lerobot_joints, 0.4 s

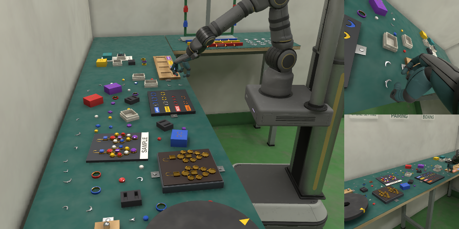R joints -20 7 -9 118 -43 34 73, 491 26 37, 0 0 -100, 87 -50 0, 13, tips 14 21 90, 14 58 91, 6 36 62. Torso joints 396. Base. Camera 496 1337 504, 2 -90 -45, -100 -2 0
{"j1.pos": -20.0, "j2.pos": 6.8, "j3.pos": -8.9, "j4.pos": 117.7, "j5.pos": -43.0, "j6.pos": 34.0, "j7.pos": 72.9, "grip.pos": 16, "thumb_x.pos": 14.1, "thumb_y.pos": 21.2, "thumb_z.pos": 90.1, "index_x.pos": 14.2, "index_y.pos": 57.5, "index_z.pos": 91.4, "middle_x.pos": 5.5, "middle_y.pos": 36.4, "middle_z.pos": 61.8, "t1.pos": 395.6, "forward.pos": 0.0, "left.pos": 0.0, "turn_left.pos": 0.0}

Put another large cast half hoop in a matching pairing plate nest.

{"j1.pos": -20.0, "j2.pos": 7.8, "j3.pos": -9.2, "j4.pos": 119.0, "j5.pos": -44.3, "j6.pos": 31.7, "j7.pos": 74.6, "grip.pos": 17, "thumb_x.pos": 14.3, "thumb_y.pos": 20.4, "thumb_z.pos": 90.1, "index_x.pos": 14.1, "index_y.pos": 57.0, "index_z.pos": 91.4, "middle_x.pos": 5.5, "middle_y.pos": 36.4, "middle_z.pos": 61.9, "t1.pos": 395.6, "forward.pos": 0.0, "left.pos": 0.0, "turn_left.pos": 0.0}
